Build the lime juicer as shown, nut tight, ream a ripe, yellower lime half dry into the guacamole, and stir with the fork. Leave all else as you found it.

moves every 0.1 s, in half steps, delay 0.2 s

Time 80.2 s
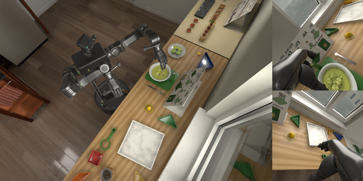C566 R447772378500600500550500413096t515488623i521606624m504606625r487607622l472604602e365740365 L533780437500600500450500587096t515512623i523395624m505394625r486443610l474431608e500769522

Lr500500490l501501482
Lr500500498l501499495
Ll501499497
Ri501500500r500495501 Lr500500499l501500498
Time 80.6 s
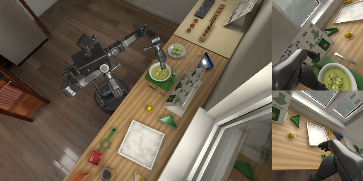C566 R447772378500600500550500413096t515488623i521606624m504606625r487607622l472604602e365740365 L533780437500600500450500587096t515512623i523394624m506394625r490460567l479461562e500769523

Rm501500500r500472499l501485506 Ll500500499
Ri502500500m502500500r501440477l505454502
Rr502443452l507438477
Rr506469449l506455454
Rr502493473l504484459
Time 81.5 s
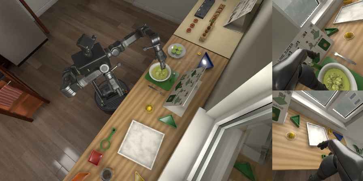C566 R447772378500600500550500413096t515488623i523606624m506606625r491539570l478539561e365740365 L533780437500600500450500587096t515512623i523394624m506394625r490460566l479461560e500769523

L500498504501498502500
L501500508499498503500e500510504
L503502512e502518504
L503504512498498501500e503524503
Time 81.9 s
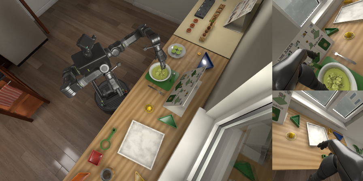C566 R447772378500600500550500413096t515488623i523606624m506606625r491540566l479539560e365740365 L533780437499600500449500586096t515512623i523394624m506394625r490460566l479461560e500769523

L503506512499496503500e504526500
L503504512e505526498
L502506510499498503500e508532494
L502504504e509530492
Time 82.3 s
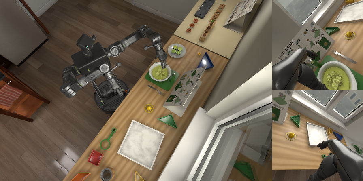C566 R447772378500600500550500413096t515488623i523606624m506606625r491540566l479539560e365740365 L534781440498600499448500585096t515512623i523394624m506394625r490460566l479461560e501773523

Le509522490
L498502495e511518484
L495498493
L493496490502502499500e513520479
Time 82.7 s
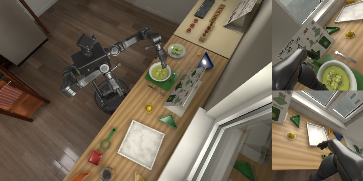C566 R447772378500600500550500413096t515488623i523606624m506606625r491540566l479539560e365740365 L535782441497600498448500585096t515512623i523394624m506394625r490460566l479461560e502779522

L493492488501504497500e514518477
Re503498503 L494490485501504497500e510508478
L494490487503502497500e510502483
Re503500503 L493488490503502497500e507498486
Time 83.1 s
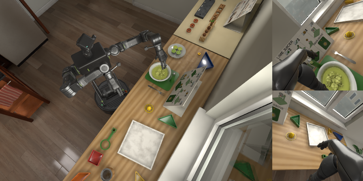C566 R447771378500600500550500413096t515488623i523606624m506606625r491540566l479539560e365739365 L534782439498600498449500586096t515512623i523394624m506394625r490460566l479461560e505783518

L492490491
hold
L497496497
hold
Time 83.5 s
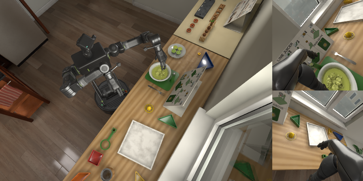C566 R447772378500600500550500413096t515488623i523606624m506606625r491540566l479539560e365740365 L533781437499600500450500587096t515512623i523394624m506394625r490460566l479461560e506783514

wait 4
L496494500
hold
L496494500
hold
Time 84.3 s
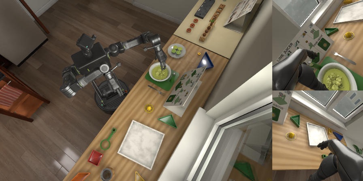C566 R447772378500600500550500413096t515488623i523606624m506606625r491540566l479539560e365739365 L533780436499600500450500587096t515512623i523394624m506394625r490460566l479461560e506783513

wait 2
R498498501
R499500503503500497500
R501504508507502495500
R506508515513502494500e502504499
R510512524520504491500e503502501
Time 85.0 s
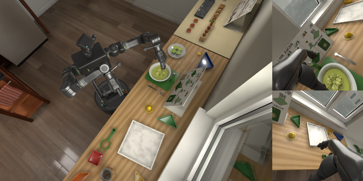C566 R448772378501600501550501413096t515488623i523606624m506606625r491540566l479539560e365740365 L533780436499600500450500587096t515512623i523394624m506394625r490460566l479461560e507783513

R514514531527506488500e500502500
R517514538533508486500e501504497 Le497494508
R518514547541512484500e500506496
R521514554549516483500e500506496 L496496502499500498500
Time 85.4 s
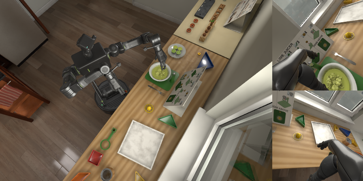C566 R451775384508598516547511412096t515488623i523606624m506606625r491540566l479539560e364740364 L533780436499600500450500587096t515512623i523394624m506394625r490460566l479461560e507783513

R522512560556518484500e498508495
R524504564563522483500e498506495
R525496568572528486500e499510492
R528486569579536487500e499510492
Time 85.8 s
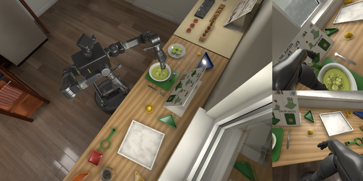C566 R456777396522586547540536416096t515488623i523606624m506606625r491540566l479539560e364742363 L533780436500600500450500587096t515512623i523394624m506394625r490460566l479461560e506783514

R529476566588542492500e499512492
R529464561594546496500e496512491
R532454549601550501500e496512491
R535444535610556506500e495514489
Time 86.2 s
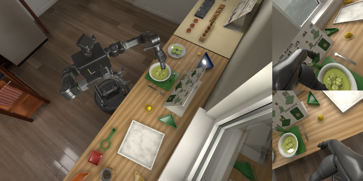C566 R464773411544548576525575439096t515488623i523606624m506606625r491540566l479539560e363743362 L533780436500600500450500587096t515512623i523394624m506394625r490460566l479461560e506783514

R538438516615560513500e495516489
R541436493622562519500e495516489
R544438470629564524500e495516489
R544446450633564529500e493514490
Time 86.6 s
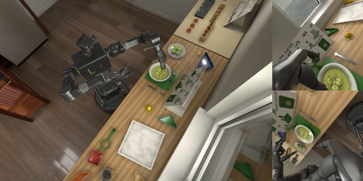C566 R473760417573493568507600502096t515488623i523606624m506606625r491540566l479539560e362746360 L533780436500600500450500587096t515512623i523394624m506394625r490460566l479461560e506783514

R538456442628562529500
R531468441619558527500
R523476448613554524500
R515488465614548522500
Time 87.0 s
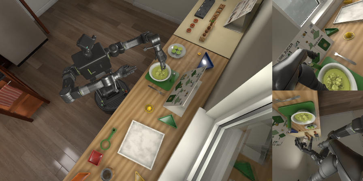C566 R482749405596473511509563577096t515488623i523606624m506606625r491540566l479539560e360748358 L533780436500600500450500587096t515512623i523394624m506394625r490460566l479461560e506783514

R510498487617538518500e517514499
R507508506619530518500e524526496
R502512514619526513500e530528498
R499512513619526511500e532522503
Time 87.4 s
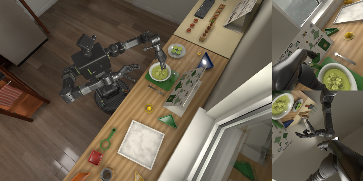C566 R486748397595498467532492594096t515488623i523606624m506606625r491540566l479539560e361748358 L533780436500600500450500587096t515512623i523394624m506394625r490460566l479461560e506783514

R500498504615532508500e534506513
R502480495605538506500e535486524
R499470492594544505500e532468534
R493474494584546502500e533462540
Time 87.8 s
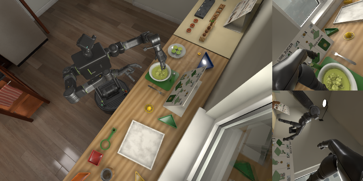C566 R487751399586536463551432552096t515488623i523606624m506606625r491540566l479539560e366752358 L533780436500600500450500587096t515512623i523394624m506394625r490460566l479461560e506783514

R486482498578548503500e532460543
R478492499573550503500e530462544
R469500503567550503500e528464544
R463508505558548503500e526466545
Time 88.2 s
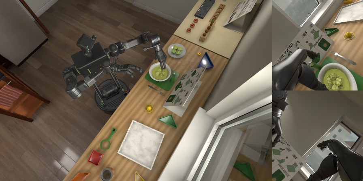C566 R485748398573559466559420489096t515488623i523606624m506606625r491540566l479539560e372746365 L533780436500600500450500587096t515512623i523394624m506394625r490460566l479461560e506783514

R456510510552548503500e524468544 L497496499
R451514513545550504500e524470544
R445520504539548509500e519476538
R442526482533544520500e507484521
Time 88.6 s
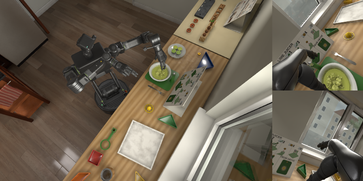C566 R477751399562573471548436440096t515488623i523606624m506606625r491540566l479539560e376739373 L533780436500600500450500587096t515512623i523394624m506394625r490460566l479461560e506783514

R440536452528534534500e493496499
R443540431524520544500e480506478
R447542425523508547500e475514467
R451540432521500543500e475516467
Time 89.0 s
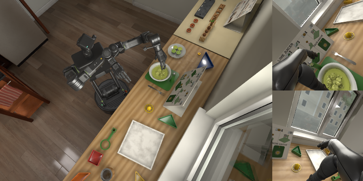C566 R465759395541588475537459417096t515488623i523606624m506606625r491540566l479539560e377736376 L533780437500600500450500587096t515512623i523394624m506394625r490460566l479461560e506783514

R454536446521496537500e476514471
R459530457519496533500
R464524468518494525500
R469518474515494520500
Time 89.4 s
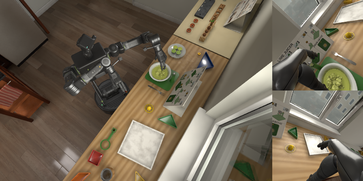C566 R455767383514598489545483412096t515488623i523606624m506606625r491540566l479539560e371740369 L533780436500600500450500587096t515512623i523394624m506394625r490460566l479461560e506783513

R476512480513496514500e489506490
R484508488508498509500
R489504494504498505500
hold
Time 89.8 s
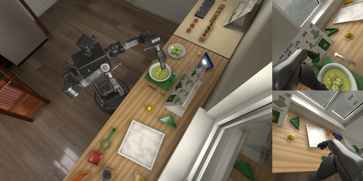C566 R449771378501600499549499413096t515488623i523606624m506606625r491540566l479539560e368743364 L533780436500600500450500587096t515512623i523394624m506394625r490460566l479461560e506783514

hold
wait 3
R496496500
hold
hold
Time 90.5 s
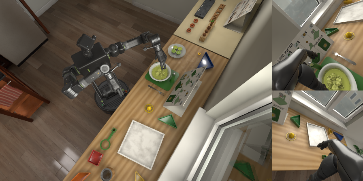C566 R448772378500600500550500413096t515488623i523606624m506606625r491540566l479539560e367743364 L533780436500600500450500587096t515512623i523394624m506394625r490460566l479461560e506783514

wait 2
B501496501
B504490502
B507483504
B509476506
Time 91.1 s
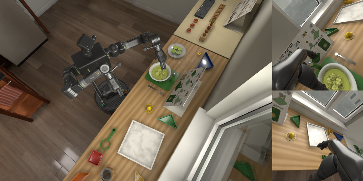C566 R448771378500600500550500413096t515488623i523606624m506606625r491540566l479539560e366743364 L533780436500600500450500587096t515512623i523394624m506394625r490460566l479461560e506783513

B512468507
B514462508
B517457510
B519452511
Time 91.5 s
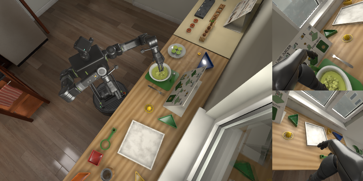C566 R443771371500600500551500414096t515488623i523606624m506606625r491540566l479539560e361743355 L527780431500600500449500586096t515512623i523394624m506394625r490460566l479461560e499783507

B521447512
B522442513
B523439514
B525435515
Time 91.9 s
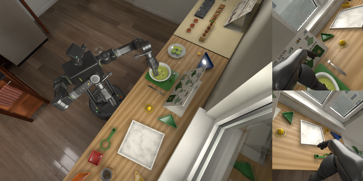C566 R433771356500600500554500416096t515488623i523606624m506606625r491540566l479539560e351743338 L515780419500600500446500584096t515512623i523394624m506394625r490460566l479461560e484783495

B526433515
B527430516
B527430516
B528428516
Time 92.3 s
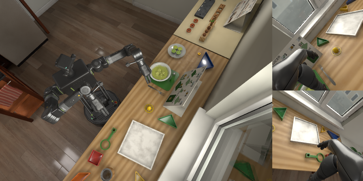C566 R419771337500600500557500418096t515488623i523606624m506606625r491540566l479539560e339743315 L498780403500600500442500582096t515512623i523394624m506394625r490460566l479461560e465783477

B528429516
B527431516
B526433516
B525435515
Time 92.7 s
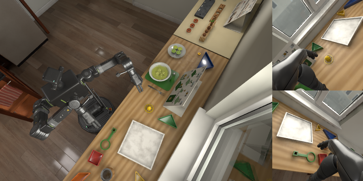C566 R405771314500600500561500421096t515488623i523606624m506606625r491540566l479539560e326743289 L481780383500600500439500579096t515512623i523394624m506394625r490460566l479461560e445783456

B524438514
R496498502 B523442513
B521447512
B519451511
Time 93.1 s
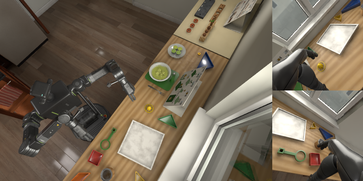C566 R394771292500600500565500424096t515488623i523606624m506606625r491540566l479539560e316743264 L467780365500600500435500576096t515512623i523394624m506394625r490460566l479461560e426783437

B516457510
B514463508
B512469507
B509476505
